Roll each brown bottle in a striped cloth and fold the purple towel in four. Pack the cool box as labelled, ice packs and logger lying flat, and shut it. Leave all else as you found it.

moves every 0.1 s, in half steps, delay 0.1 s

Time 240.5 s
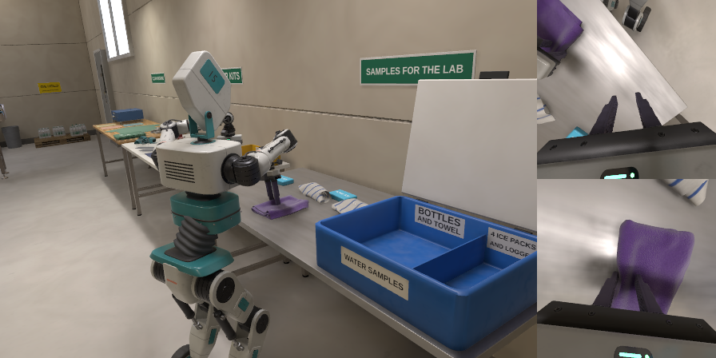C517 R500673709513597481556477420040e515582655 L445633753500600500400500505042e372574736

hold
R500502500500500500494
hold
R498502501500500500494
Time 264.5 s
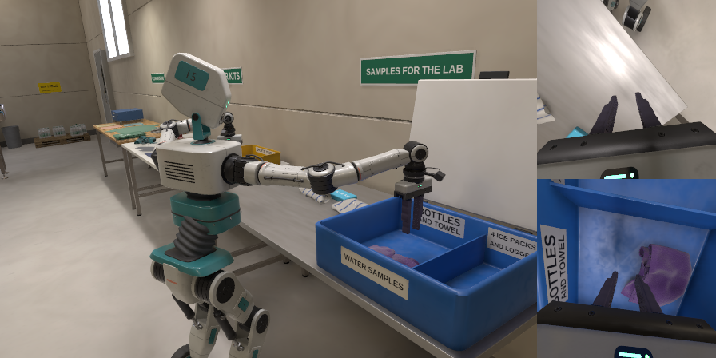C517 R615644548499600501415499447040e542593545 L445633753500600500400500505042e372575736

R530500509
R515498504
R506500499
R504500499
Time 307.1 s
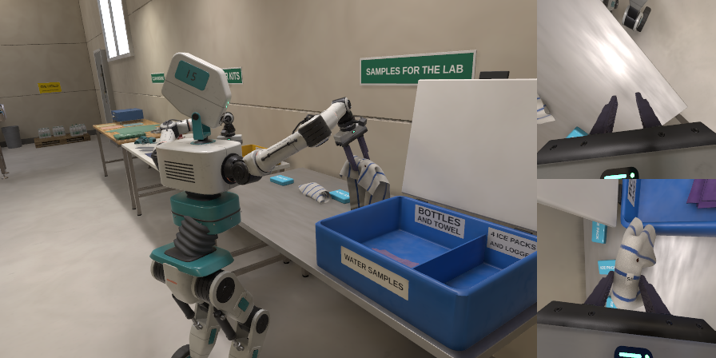C517 R591608632533593517417537458057e536556554 L445633753500600500400500505042e372574736

R490494500500494500500
R480490499500486500500
R470484501498476502500
R462480500498470502500
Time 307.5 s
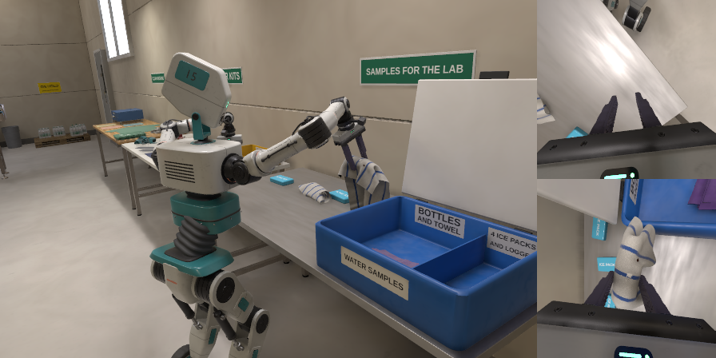C517 R588607632531593519421537452057e536557552 L445633753500600500400500505042e372574736

R458480501498468502500
R458480501496468503500
R458478501496470503500
R456480501496470503500
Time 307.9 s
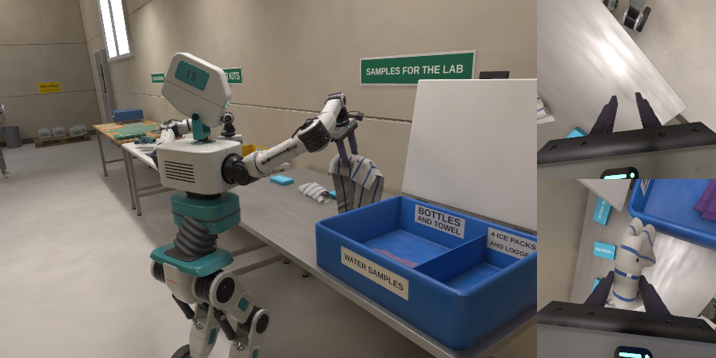C517 R579603632524594524434534433057e535559549 L445633753500600500400500505042e372574736

R457480499496468503500
R457480499496468503500e501510496
R457480499498468502500
R460480500498470502500
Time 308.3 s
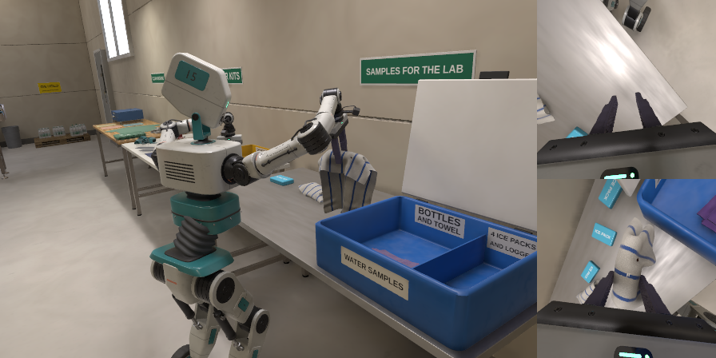C517 R570599632517595526451531419057e535560548 L445633753500600500400500505042e372575736

R465482499498474502500
R473486498496480503500
R484490501498488500500
R492494499500494500500
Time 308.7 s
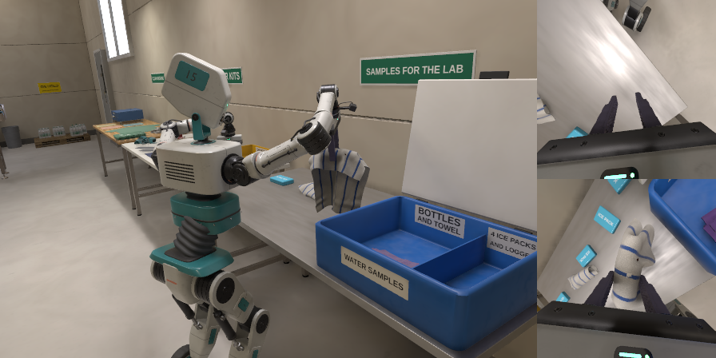C517 R563596632510596527466529411057e535560548 L445633753500600500400500505042e372575736

hold
hold
hold
hold
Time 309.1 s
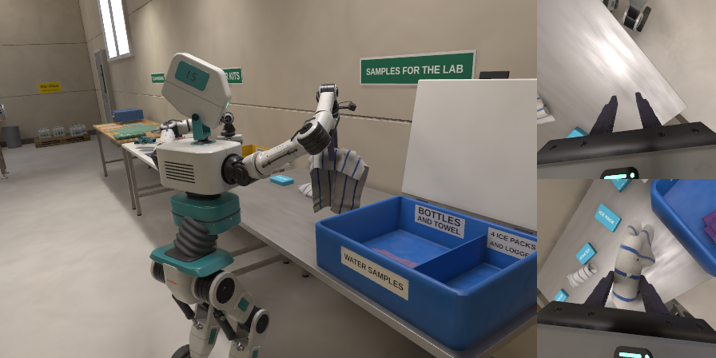C517 R562596632510596528468529410057e535560548 L445633753500600500400500505042e372575736

hold
hold
hold
R498498500
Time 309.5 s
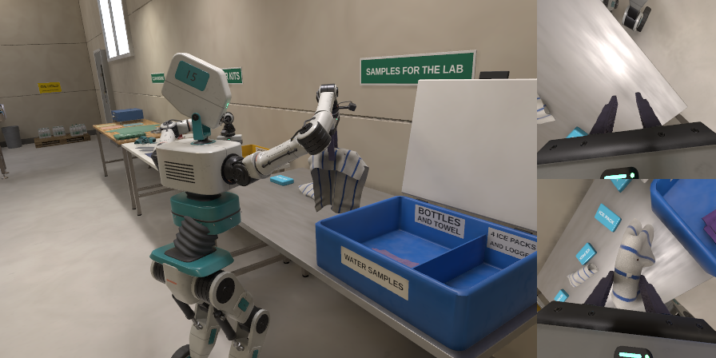C517 R562596632510596528467529410057e535560548 L445633753500600500400500505042e372575736

hold
hold
hold
hold
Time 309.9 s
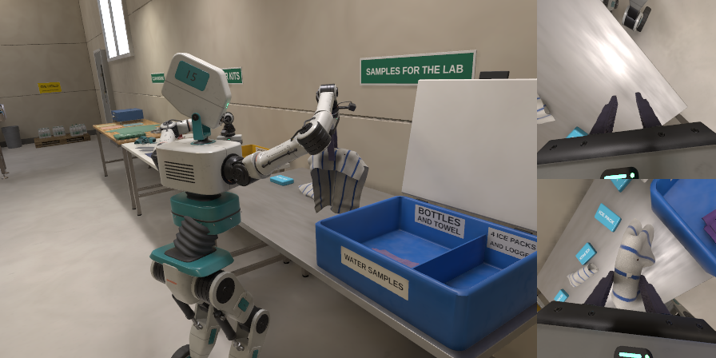C517 R562596632510596528467529410057e535560548 L445633753500600500400500505042e372575736

hold
hold
hold
hold
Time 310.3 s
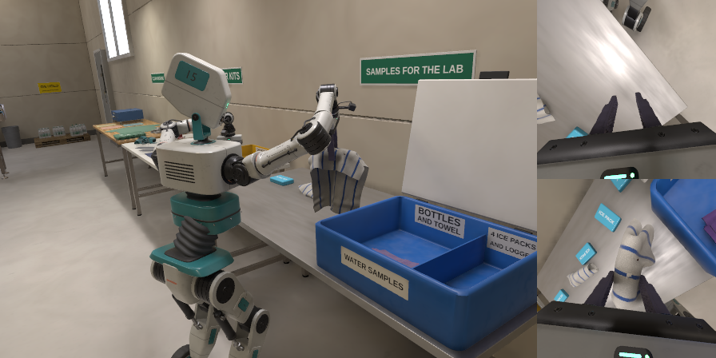C517 R562596632510596528467529410057e535560548 L445633753500600500400500505042e372575736

hold
hold
hold
hold
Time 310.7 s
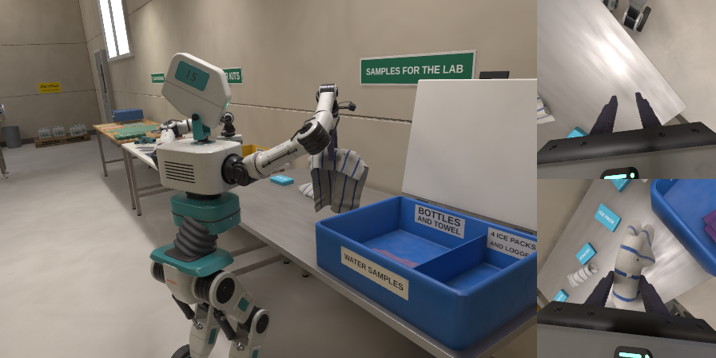C517 R562596632510596528467529410057e535560548 L445633753500600500400500505042e372575736

hold
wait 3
E506504
E528516
E560534
